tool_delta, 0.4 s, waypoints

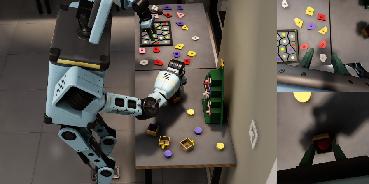R 152 1602 1437, 0 100 0, -86 0 -51, 47. L 48 1437 1741, 33 94 -9, -25 0 -97, 51. Base. Camera 1639, -2 74 67, 100 3 0

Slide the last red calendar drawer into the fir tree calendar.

R500500502500500500516 L500500500
